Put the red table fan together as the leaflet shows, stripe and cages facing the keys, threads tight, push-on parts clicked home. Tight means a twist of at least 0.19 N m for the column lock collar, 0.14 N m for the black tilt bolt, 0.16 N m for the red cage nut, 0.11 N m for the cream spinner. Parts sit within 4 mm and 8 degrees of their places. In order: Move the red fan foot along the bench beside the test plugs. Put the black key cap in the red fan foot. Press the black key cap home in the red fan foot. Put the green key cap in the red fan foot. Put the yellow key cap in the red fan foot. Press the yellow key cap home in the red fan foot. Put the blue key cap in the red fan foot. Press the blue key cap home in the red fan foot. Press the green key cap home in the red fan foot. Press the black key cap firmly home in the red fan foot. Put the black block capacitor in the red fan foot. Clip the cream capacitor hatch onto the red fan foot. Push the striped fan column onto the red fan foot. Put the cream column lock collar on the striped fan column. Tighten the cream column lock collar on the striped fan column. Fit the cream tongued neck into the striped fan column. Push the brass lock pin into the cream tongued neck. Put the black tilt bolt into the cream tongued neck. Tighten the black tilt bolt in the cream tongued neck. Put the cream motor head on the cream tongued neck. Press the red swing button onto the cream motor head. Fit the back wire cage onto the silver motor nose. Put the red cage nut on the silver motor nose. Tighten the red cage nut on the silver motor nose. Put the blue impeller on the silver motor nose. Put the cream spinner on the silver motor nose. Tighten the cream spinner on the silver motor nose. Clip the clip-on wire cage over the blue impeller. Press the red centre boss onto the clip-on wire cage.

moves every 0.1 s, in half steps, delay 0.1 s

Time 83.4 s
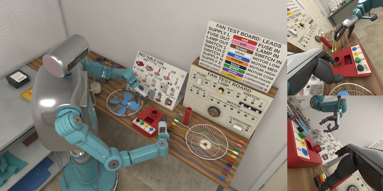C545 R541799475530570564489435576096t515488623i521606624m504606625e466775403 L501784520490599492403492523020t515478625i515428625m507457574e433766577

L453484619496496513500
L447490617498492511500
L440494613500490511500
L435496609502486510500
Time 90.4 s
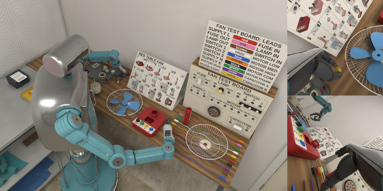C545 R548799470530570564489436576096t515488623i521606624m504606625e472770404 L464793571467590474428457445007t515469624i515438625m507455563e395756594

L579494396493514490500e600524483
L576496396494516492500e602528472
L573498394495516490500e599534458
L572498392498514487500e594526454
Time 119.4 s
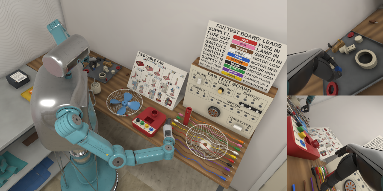C545 R548799470530570564489435576096t515488623i521606624m504606625e472770404 L404810631500600500457500410007t515467624i516435625m507455563e364698594

hold
L493486499
L480466498
L470446494
L466434493
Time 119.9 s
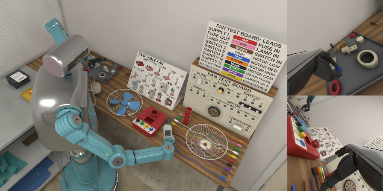C545 R548799470530570564489435576096t515488623i521606624m504606625e472770404 L400803631500600500457500410007t515467624i516435625m507455563e360692590

L467436494
L472446496
L480464498
hold
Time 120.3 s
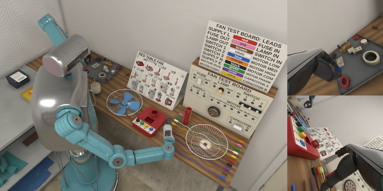C545 R548799469530570564489435576096t515488623i521606624m504606625e472770404 L394791630500600500457500410007t515467624i516435625m507455563e356682582

L499498499
hold
hold
L487478499
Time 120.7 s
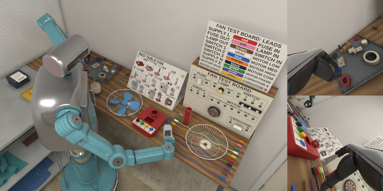C545 R548799469530570564489435576096t515488623i521606624m504606625e472770404 L394791630500600500457500410007t515467624i516435625m507455563e356682581

L474454498
L466436493
L466434493e499448450
L476454497e512458473
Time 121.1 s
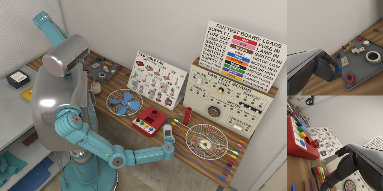C545 R548799469530570564489435576096t515488623i521606624m504606625e472770404 L387779629500600501457500410007t515467624i516435625m507455563e355672572

L490482499e512480492
hold
hold
hold
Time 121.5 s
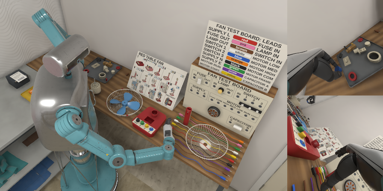C545 R548799470530570564489435576096t515488623i521606624m504606625e472770404 L386777629500600500457500410007t515467624i516435625m507455563e356670571

hold
L497496500e511490502
Le514488502
hold
L500500500
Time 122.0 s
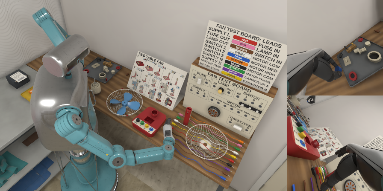C545 R548799470530570564489435576096t515488623i521606624m504606625e472770404 L386776628500600500457500410007t515467624i516435625m507455563e358668571

hold
hold
L510502493496512504500
L521504484495528509500
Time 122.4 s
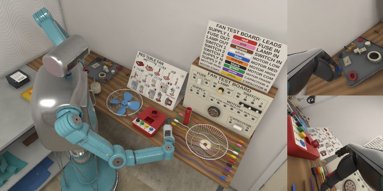C545 R548799469530570564489435576096t515488623i521606624m504606625e472770404 L387776628499600499454499411007t515467624i516435625m507455563e358668571

L531510475492540512500
L538516467492550514500
L545522463492556514500e499516518
L546526461492558512500e502520524
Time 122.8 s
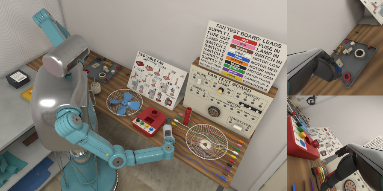C545 R548799469530570564489435576096t515488623i521606624m504606625e472770404 L394779621488599496427488433007t515467624i516435625m507455563e357671574

L546526461493560510500e501524525
L546526461496562510500e501528525
L546524461499560507500e501528525
L546524461499560504500
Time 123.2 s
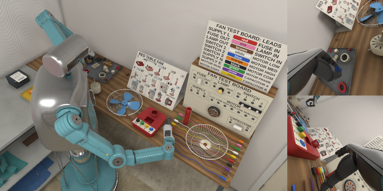C545 R548799469530570564489435576096t515488623i521606624m504606625e472770404 L404785613480598501406481472007t515467624i516435625m507455563e358676579

L546522461499560504500t501490497
L546520461500560503500
L548518463501560501500
L548518463501560499500
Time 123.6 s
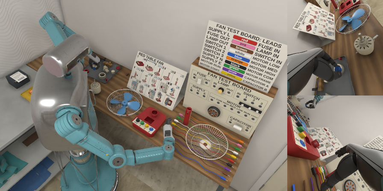C545 R548799470530570564489435576096t515488623i521606624m504606625e472770404 L414789605480597511404478516007t515467624i516435625m507455563e360682585

L548518463503560497500e511538526
L548516463504560496500e514536526
L549514461505560494500e521534527
L551512462505560494500e525534529
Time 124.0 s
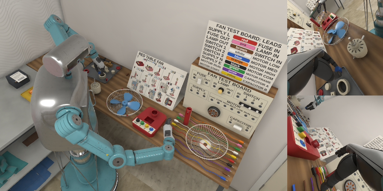C545 R548799470530570564489435576096t515488623i521606624m504606625e472770404 L425793597490597521420480556007t515467624i516435625m507455563e364690591

L551512462507560493500e528534529
L551510462507560490500e529534527
L551510462507560490500e532534527
L551508462507558490500e534536525
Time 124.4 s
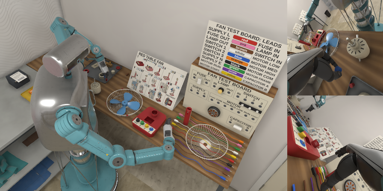C545 R548799469530570564489435576096t515488623i521606624m504606625e472770404 L437795589508596527452480585007t515467624i516435625m507455563e370697597

L551508462508558488500
L551506462507556487500
L545504463507552487500
L542504466508548488500
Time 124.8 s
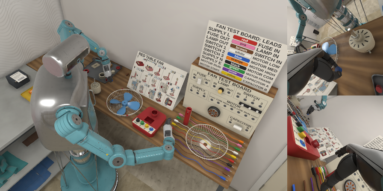C545 R548799470530570564489435576096t515488623i521606624m504606625e472770404 L448796581527593525488478597007t515467624i516436625m507455563e378704602

L542504466508546488500
L541502467507546487500
L541500467507546487500
L541502467507546487500
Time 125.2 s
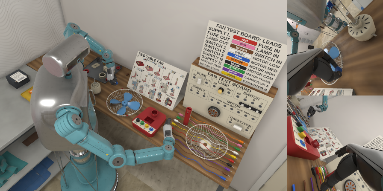C545 R548799470530570564489435576096t515488623i521606624m504606625e472770404 L458797574543588517520472594007t515467624i516436625m507455563e386711605

L542502466508546486500
L541500467508546486500
L540498466508546486500
L538500464508544486500
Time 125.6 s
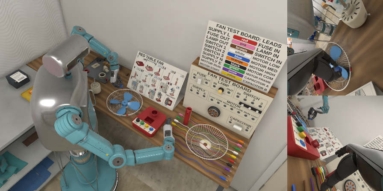C545 R548799469530570564489435576096t515488623i521606624m504606625e472770404 L467797566557582505547463580007t515467624i516436625m507455563e395717606

L539498463508544486500
L539498463508546486500
L539498463509546484500
L537498463509546484500
